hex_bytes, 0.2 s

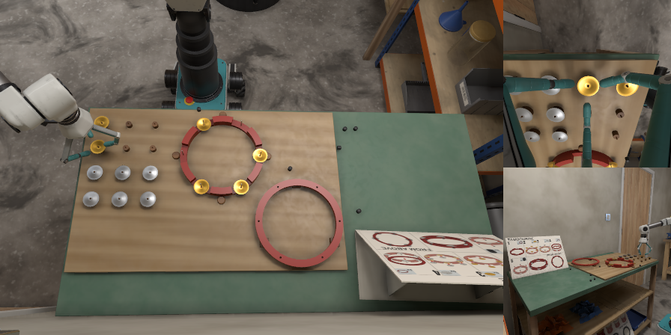R -405 991 403, 0 100 0, 49 0 87, 50, tips 0 -31 170, 27 16 170, -27 15 170. Base. Camera 1020, 5 94 33, 100 -6 0

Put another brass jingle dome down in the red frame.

80781286B800800800B6E800800800800800800800800800800800800
